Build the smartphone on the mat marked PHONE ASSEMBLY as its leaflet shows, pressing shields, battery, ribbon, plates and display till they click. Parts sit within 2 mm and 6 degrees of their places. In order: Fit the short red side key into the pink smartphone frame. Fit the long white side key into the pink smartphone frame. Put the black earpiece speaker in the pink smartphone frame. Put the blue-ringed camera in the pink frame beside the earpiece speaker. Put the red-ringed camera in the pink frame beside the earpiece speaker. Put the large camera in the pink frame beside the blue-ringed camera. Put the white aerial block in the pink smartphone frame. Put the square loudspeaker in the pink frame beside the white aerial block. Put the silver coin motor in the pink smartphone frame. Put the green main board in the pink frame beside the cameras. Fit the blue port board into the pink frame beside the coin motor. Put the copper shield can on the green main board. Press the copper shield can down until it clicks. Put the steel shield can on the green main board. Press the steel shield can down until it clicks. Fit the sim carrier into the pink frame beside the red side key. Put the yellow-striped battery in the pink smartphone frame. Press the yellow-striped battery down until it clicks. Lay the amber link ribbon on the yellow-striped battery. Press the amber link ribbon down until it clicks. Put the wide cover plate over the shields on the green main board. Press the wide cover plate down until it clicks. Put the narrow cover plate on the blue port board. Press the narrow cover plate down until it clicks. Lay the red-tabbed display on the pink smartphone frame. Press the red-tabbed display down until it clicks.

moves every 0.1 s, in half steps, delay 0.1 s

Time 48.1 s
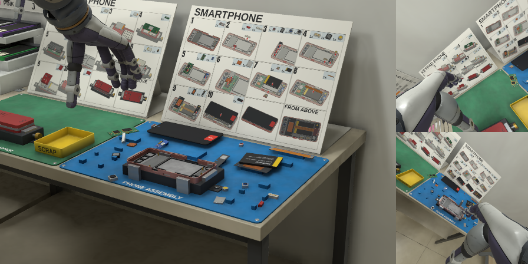C521 R462578506500600500554500584096t515488623i521606624m504606625r487607622l472604602e404482437 L413568622500600500446500416096t515512623i521394624m504394625r487393622l472396602e318524621

hold
B500497502
B500488506
B500475512
B500462519
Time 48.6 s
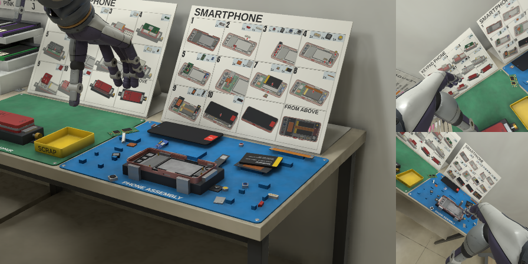C521 R467578506501600500552500585096t515488623i521606624m504606625r487607622l472604602e410482436 L415568621501600500448500415096t515512623i521394624m504394625r487393622l472396602e320524618

B499452524
B498444528
B497440530
B495436532
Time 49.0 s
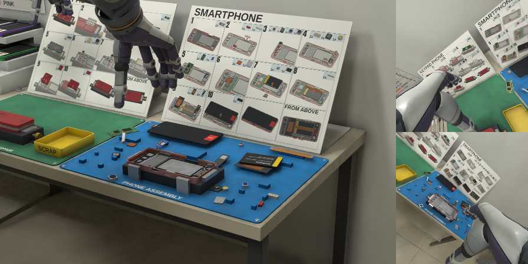C521 R486578506500600500546500589096t515488623i521606624m504606625r487607622l472604602e435482432 L425568616500600500454500411096t515512623i521394624m504394625r487393622l472396602e330524605

B494438531
B493440530
B492445528
B491451525
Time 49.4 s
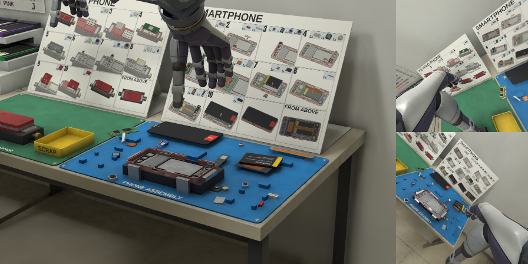C521 R506579505500600500537500593096t515488623i521606624m504606625r487607622l472604602e462482427 L436568610500600500463500407096t515512623i521394624m504394625r487393622l472396602e342524590

B492462520
B495472515
B497485508
hold
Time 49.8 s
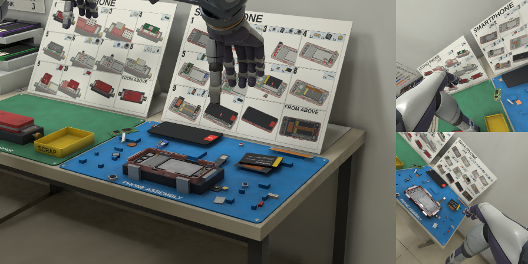C521 R516579505500600500533500594096t515488623i521606624m504606625r487607622l472604602e476482425 L441568606500600500467500406096t515512623i521394624m504394625r487393622l472396602e348524582

hold
hold
hold
hold
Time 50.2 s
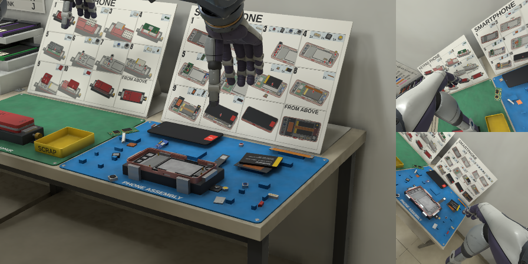C521 R515578505500600500533500594096t515488623i521606624m504606625r487607622l472604602e475482425 L439568607500600500467500406096t515512623i521394624m504394625r487393622l472396602e348524582

B500500500
Ri499500500m500496500 L500500500
Ri497500500m500476497r500484501l500495502
Ri496500500m501450480r500456492l502471507
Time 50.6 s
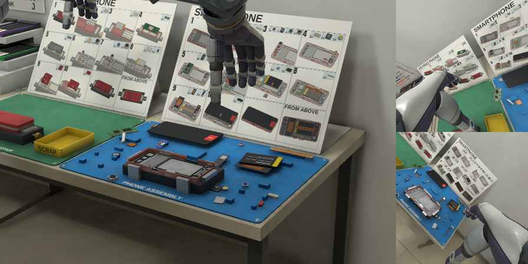C521 R515578505500600500533500594096t515488623i520606624m504598625r487603622l472603603e475482425 L440568606500600500467500406096t515512623i521394624m504394625r487393622l472396602e348524582

Ri495500500m502446456r502439465l506443491
Rm502467457r503454448l507443463
Rm501489475l504469455
Rm500498493l501493468
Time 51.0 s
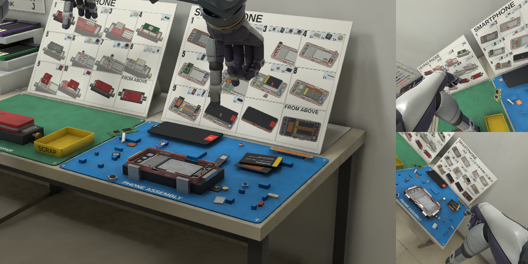C521 R515578505500600500533500594072t515488623i515605624m506545579r490540574l479538573e475482425 L440568606500600500467500406096t515512623i521394624m504394625r487393622l472396602e348524582

Rm500499495l500500490
Rr500501496l501500496
Rr500501496
hold
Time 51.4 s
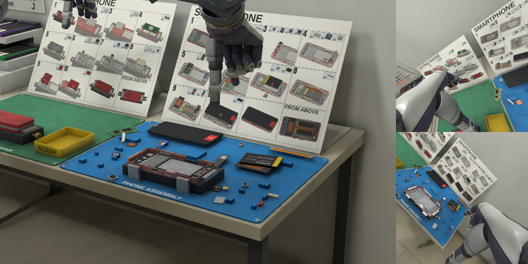C521 R515578505500600500533500594072t515488623i515605624m506544574r490540567l479539561e475482425 L440568606500600500467500406096t515512623i521394624m504394625r487393622l472396602e348524582

hold
hold
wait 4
Rt500511501i500484500 L502508501488480489500t500496501i500505501m500505500r500505500l500503502
Rt500512501i500483498 L503518504475458475500
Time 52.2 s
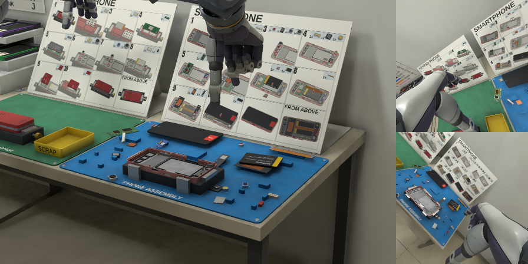C521 R515578505500600500533500594066t515491624i515601625m506544574r490540566l479539560e475482425 L440569606503600497472498404096t515511623i521396625m504395625r487394622l472396603e348525583

Rt500513500i500485494 L503524506462438466500t500496501i500507501m500505500r500505500l500503502
Rt500509496i501486483 L504526509456422460500t500494500i500505500m500505500r500505500l500504502
Rt500511490i501488486 L503524511453416461500t500494500i500505500m500505500r500505500
Rt500512484i501490491 L501522514452412463500t500495500i500504500m500505500r500505500l500503501
